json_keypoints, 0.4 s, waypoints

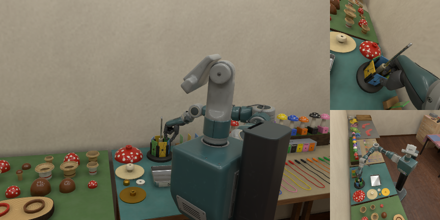R 551 -344 113, 14 8 -99, 90 40 16, 2, tips 15 35 124, 16 60 125, 6 44 74, -10 40 66, -22 39 60. Base. Camera -314 581 653, 67 -68 -29, -70 -71 5
{"arm": {"points": [534.0, -354.4, 231.6, 540.9, -348.8, 111.5, 560.9, -339.8, 115.1], "thumb": [14.8, 34.6, 124.1], "index": [15.7, 59.8, 125.3], "middle": [6.1, 43.7, 74.2], "ring": [-9.8, 40.4, 66.4], "little": [-21.5, 39.2, 60.0]}, "base": [0.0, 0.0, 0.000]}

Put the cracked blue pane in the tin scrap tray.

{"arm": {"points": [533.4, -354.2, 219.7, 541.4, -348.1, 99.7, 559.4, -340.0, 103.0], "thumb": [14.9, 42.4, 124.5], "index": [15.8, 54.4, 125.3], "middle": [6.0, 43.6, 73.5], "ring": [-9.8, 40.4, 66.5], "little": [-21.3, 39.2, 60.1]}}
